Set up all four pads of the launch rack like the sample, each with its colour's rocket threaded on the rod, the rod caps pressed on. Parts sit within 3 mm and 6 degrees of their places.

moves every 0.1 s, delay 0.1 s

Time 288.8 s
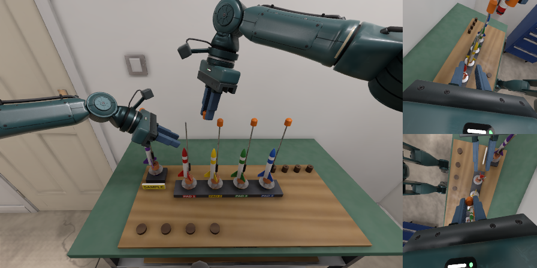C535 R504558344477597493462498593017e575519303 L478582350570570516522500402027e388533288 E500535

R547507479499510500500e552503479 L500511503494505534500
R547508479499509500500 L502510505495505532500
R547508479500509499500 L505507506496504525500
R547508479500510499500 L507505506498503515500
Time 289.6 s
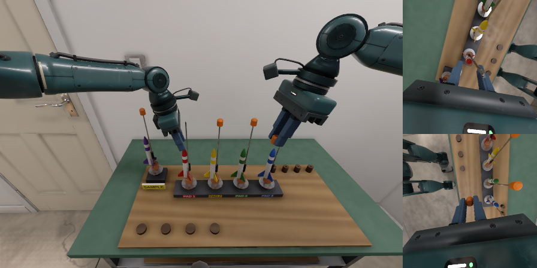C535 R545565326475597499494499600017e615526277 L481587353526596504513500401034e413520300 E500535

R546510479500514500500
R547510479500516500500
R547510478499515500500
R546509479499512499500
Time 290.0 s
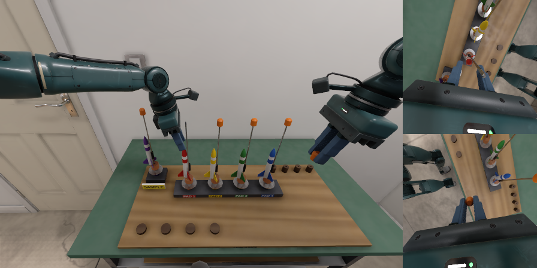C535 R566569316475597505516499599017e627535258 L481587353527596504513500401034e413520300 E500535

R545509480500509499500
R542508481500505500500
R534507484499502500500
R523505490
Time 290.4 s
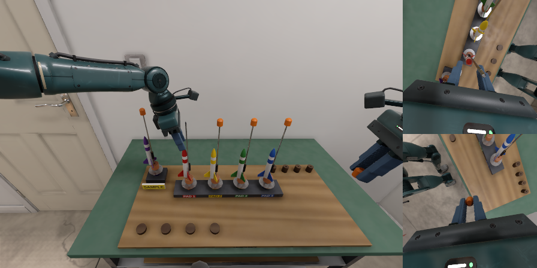C535 R584573308475597507525500597017e631544242 L481587353527596504513500401034e413520300 E500535

R512502495500501499500
R505500498
hold
hold
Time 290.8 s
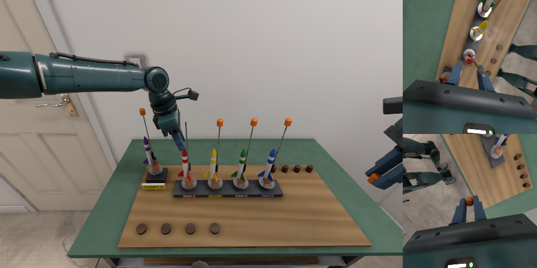C535 R587573307476597507526500597017e631546239 L481587353527596504513500401034e413520300 E500535

hold
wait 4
L500506500
L501512500
L501517500
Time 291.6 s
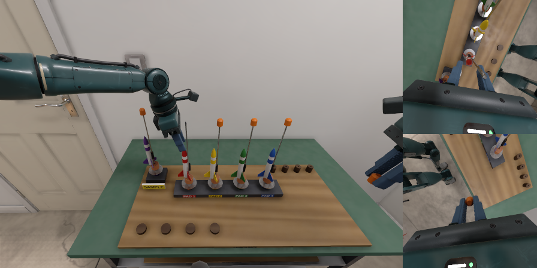C535 R587573307476597507526500597017e631546239 L481590353527596504513500401034e413521300 E500535

L501520501500501500500
L501522500
L501521500
L501518500500501500500
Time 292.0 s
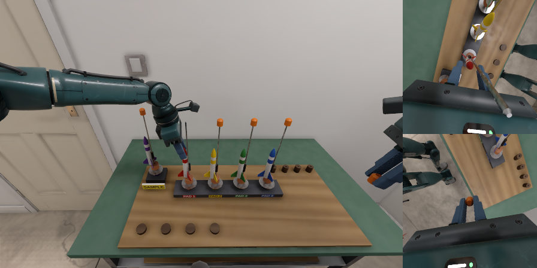C535 R587573307476597507526500597017e631546239 L481599353527596504512500401034e414526302 E500535

L500513500
L500507500
hold
hold
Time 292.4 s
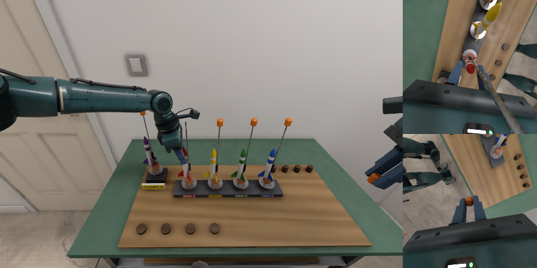C535 R587573307476597507526500597017e631546239 L482602353527596503511500401034e414528303 E500535

L500500500500500500481
hold
hold
hold
L500500501500500500496
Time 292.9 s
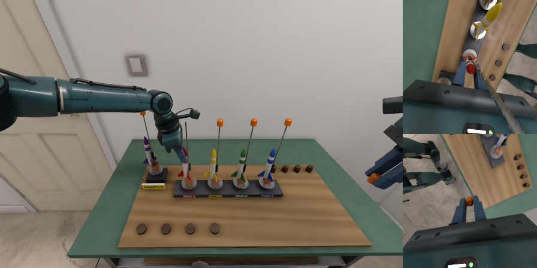C535 R587573307476597507526500597017e631546239 L482602353527596503511500401017e414528303 E500535

Le501496499
L500500500
R500500500
hold
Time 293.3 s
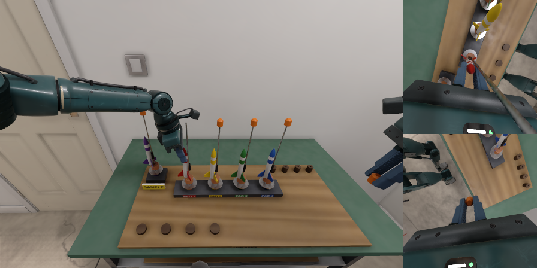C535 R587574307476597507526500597017e631546239 L481603353527596503511500401017e414527303 E500535

hold
L500495500
L499489501
L496480503
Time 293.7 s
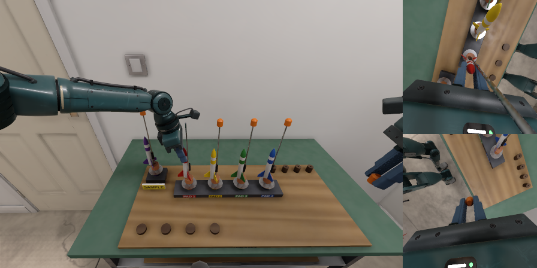C535 R587574307476597507526500597017e631546239 L481601353527596503511500401017e414526302 E500535

L493473505
L491463507500501500500
L491455508500502500500
L489451510500504500500e502483494
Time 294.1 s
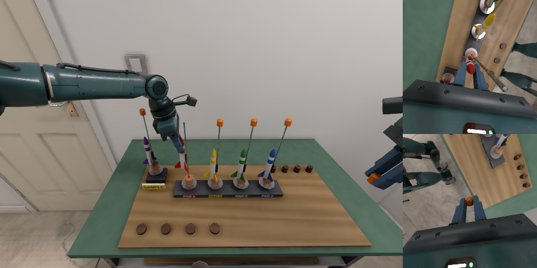C535 R587574307476597507526500597017e631546239 L478588356527596503510500401017e412521300 E500535

L488450512500505500500e505484495
L487450513499505499500e508487497
L487451513499505499500
L490453511500504500500
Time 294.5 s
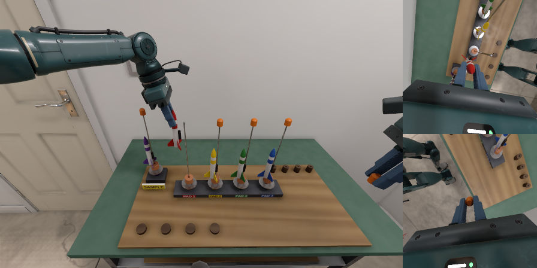C535 R587573307476597507526500597017e631546239 L473565361528596501503500400017e416515299 E500535

L493457508500503500500
L496468504500502500500
L498480502
L499491501
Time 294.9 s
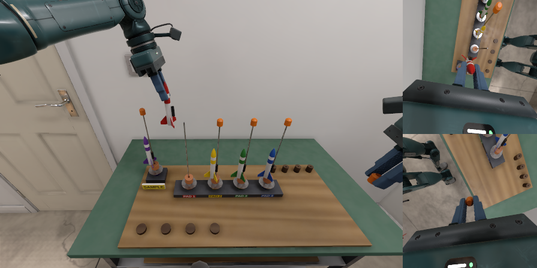C535 R587573307476597507526500597017e631545239 L470549363528596499499500400017e421512299 E500535

L500498500
hold
hold
L504500496
L508501491500501500500
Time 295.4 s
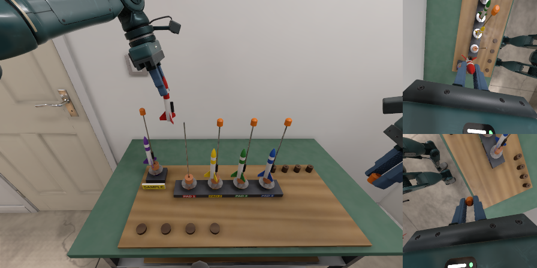C535 R587573307476597507526500597017e631545239 L470548363528596500499500400017e421512298 E500535

L513501483e494492494
L517502478500502500500
L516501480
L512501485
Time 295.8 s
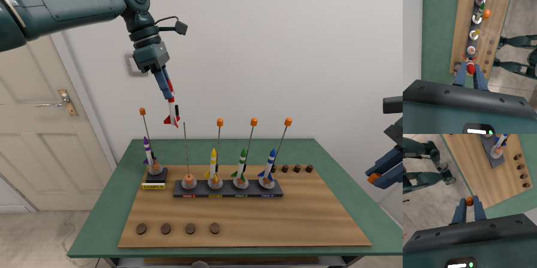C535 R587573307476597507526500597017e631545239 L476548356528596499497500400017e418509296 E500535

L508501490500501499500
L505501494
L503500496
L502500498
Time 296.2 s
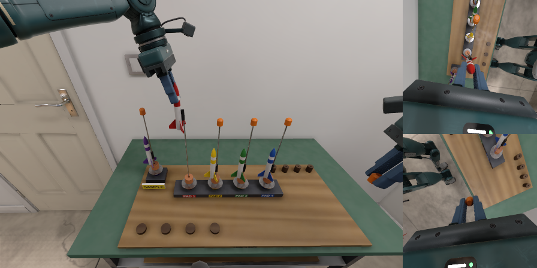C535 R587573307476597507526500597017e631545239 L479549352528596499496500400017e417508295 E500535

L501502499
L500505500
L499507500
L500506500
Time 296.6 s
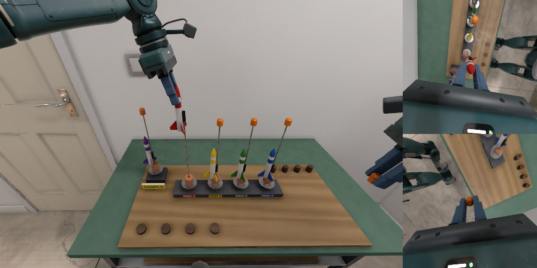C535 R587573307476597507526500597017e631545239 L480550352529596499496500400017e416509295 E500535

L500504500
hold
hold
hold
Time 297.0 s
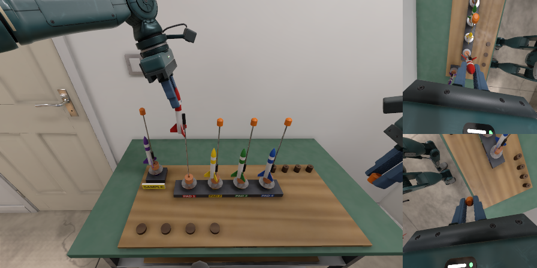C535 R587573307476597507526500597017e631545239 L480551351528596499496500400017e416509295 E500535

L500505500
L500512500
L501524500
L502534501e496509504
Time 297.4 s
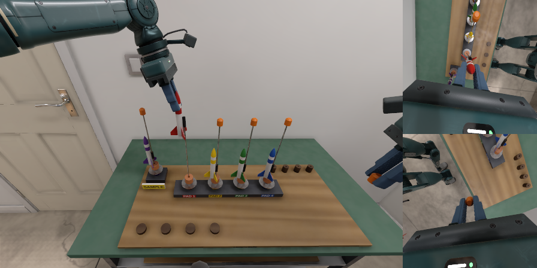C535 R587573307476597507526500597017e631545239 L480559352528596499496500400017e415511296 E500535

L503542501
L503546500
L502548500
L501548501e498518507
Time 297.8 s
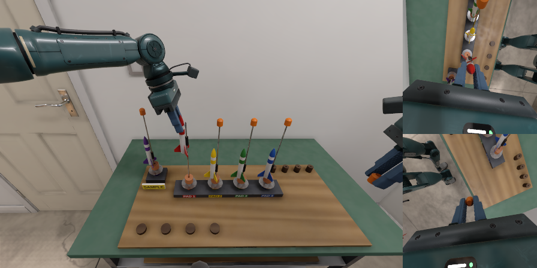C535 R587573307476597507526500597017e631545239 L481579352528596499496500400017e413518299 E500535

L500548500e500517507
L500546500
L500540500
L500532500
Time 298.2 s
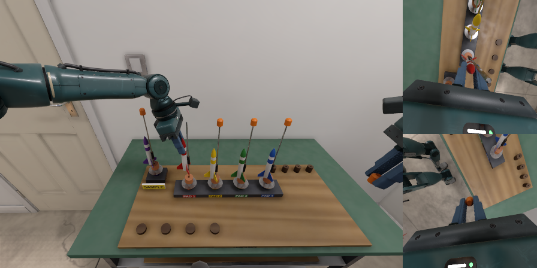C535 R587573307476597507526500597017e631545239 L481596352528596499496500400017e413526302 E500535

L500521499
L500512500
L500505500
hold
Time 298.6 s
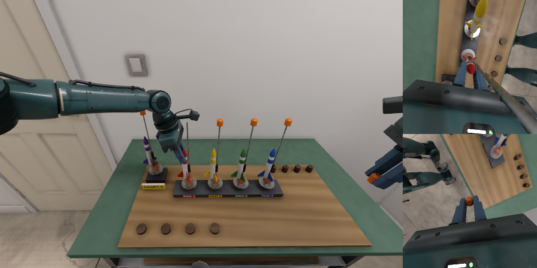C535 R587573307476597507526500597017e631545239 L481602352529596499496500400017e413530303 E500535

hold
L500501500500500500517
hold
hold
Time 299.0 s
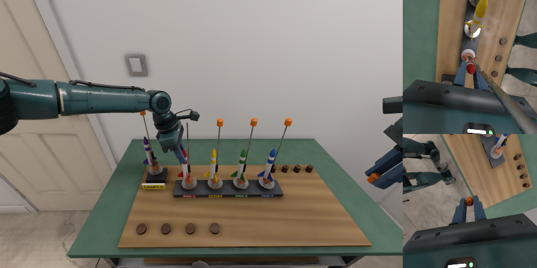C535 R587573307476597507526500597017e631545239 L481603352528596499496500400026e413530303 E500535

hold
hold
hold
R497499502 L500496500
R490499504500499500500 L500490500
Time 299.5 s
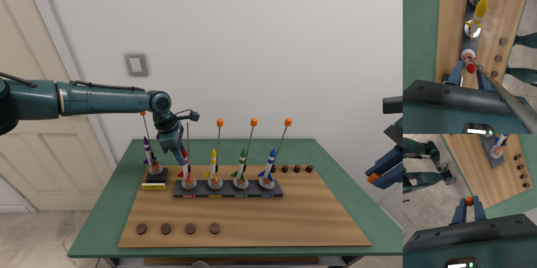C535 R587573307476597507526500597017e631545240 L481602352528596499496500400034e413529303 E500535

R479498509500498500500 L500480500
R466496514500496500500 L500470500e501484496
R456494518500493500500e491478538 L498467500e500482495
R451494520500489501500e486476544 L496473498
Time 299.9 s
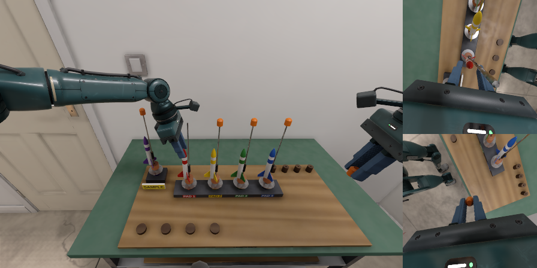C535 R573572313476597505519500598017e629539252 L481591352528596499496500400034e413524301 E500535

R449493521500486501500e481476547 L488482493
R449494520500485500500e477479547 L476490488
R449494520500485500500e472479546 L465495482
R448494520500484501500 L458497477
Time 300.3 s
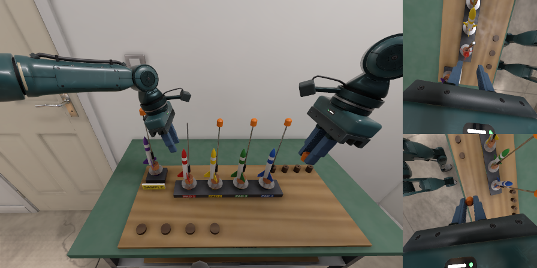C535 R551569322476597499497500600017e619529272 L471585347528596499496501400034e403520295 E500535

R449493520501484501500 L455499474
R450493520501485500500 L455502473
R450494521500485500500 L456504473500500501500e463504467
R449494521500485501500 L457506472e465506465
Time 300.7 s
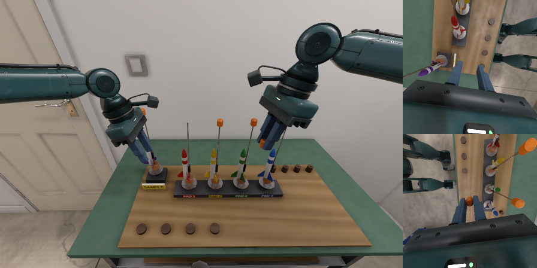C535 R528566331477597494474500597017e601524290 L452586335528596500496501400034e385522282 E500535

R450494520500485501500 L458508470e466511463
R450493521501485500500 L458508469e468515460
R451494520501488500500 L458508470
R453494519500491500500e448496517 L458507470e472528457
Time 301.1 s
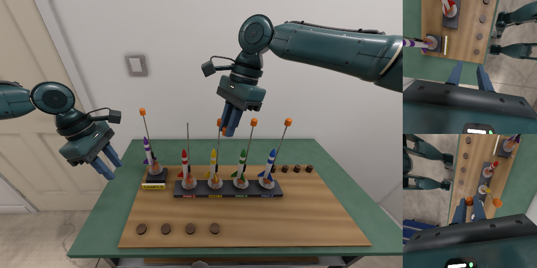C535 R506563339479597489454500589017e579522302 L434589322528596500496501400034e371528264 E500535

R462495516500495500500e456496511 L458506469
R474497511501498500500e470498506 L458506469
R487499506 L460505471
R496499503 L462505473
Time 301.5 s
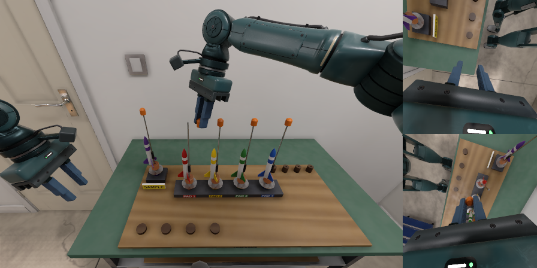C535 R494562344479597488450500586017e565521306 L416592309528596500497501400034e363541244 E500535

L468504478
L479502485
L489501493
L496500498
